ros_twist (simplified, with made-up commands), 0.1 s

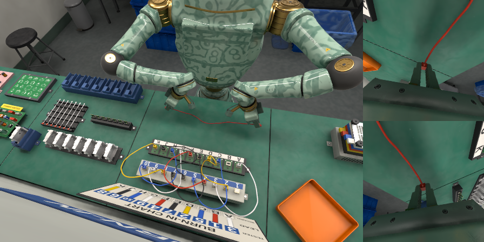R 332 -177 69, 5 -45 -89, 98 -17 14, 12. L 338 239 68, 6 47 -88, -98 -14 -14, 13. Base. Camera 812 88 818, -47 -21 -86, -26 96 -9

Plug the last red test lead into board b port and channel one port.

right_twist: {linear: {x: 0.054, y: 0.076, z: 0.121}, angular: {x: 0.73, y: -0.75, z: -0.77}}
right_gripper: {position: 0.000}
left_twist: {linear: {x: 0.058, y: -0.049, z: 0.107}, angular: {x: -0.75, y: -0.76, z: 0.79}}
left_gripper: {position: 0.000}
cmd_vel: {linear: {x: 0.000, y: 0.000}, angular: {z: 0.00}}
